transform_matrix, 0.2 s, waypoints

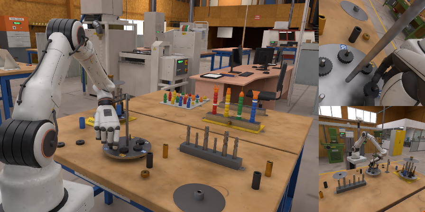R 536 20 29, 0 -1 -100, -82 -57 1, 20, tips 24 38 155, 25 94 157, 9 64 89, -14 61 79, -31 59 72. Base. Camera -402 -498 539, 91 30 -28, 32 -95 3
matrix: 0.574 -0.819 -0.003 0.536 -0.819 -0.574 -0.006 0.020 0.003 0.005 -1.000 0.029; gripper: 0.020; thumb: 0.024 0.038 0.155; index: 0.025 0.094 0.157; middle: 0.009 0.064 0.089; ring: -0.014 0.061 0.079; little: -0.031 0.059 0.072
base: 0.000 0.000 0.000

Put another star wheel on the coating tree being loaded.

matrix: 0.574 -0.819 -0.004 0.536 -0.819 -0.574 -0.005 0.021 0.002 0.006 -1.000 0.043; gripper: 0.022; thumb: 0.023 0.036 0.155; index: 0.024 0.096 0.157; little: -0.030 0.059 0.073
